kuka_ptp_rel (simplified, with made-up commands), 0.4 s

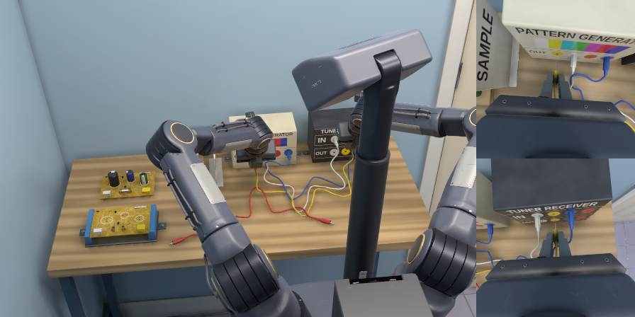R joints 24 57 53 85 -92 56 -123, 652 -155 104, 52 0 -85, 0 -100 0, 11. L joints 16 58 40 85 -89 48 -119, 651 131 62, 50 -1 -86, -1 -100 0, 11. Torso joints 538. Base. Camera -735 232 1165, 79 -3 -61, -7 -100 -4

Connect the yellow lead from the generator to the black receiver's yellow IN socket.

R: PTP_REL {A1 -0.32, A2 0.46, A3 -0.14, A4 -1.02, A5 0.16, A6 0.00, A7 -0.64}
R: GRIP(5.7)
L: PTP_REL {A1 -0.17, A2 0.50, A3 -0.03, A4 -1.04, A5 0.29, A6 0.05, A7 -0.75}
L: GRIP(5.8)
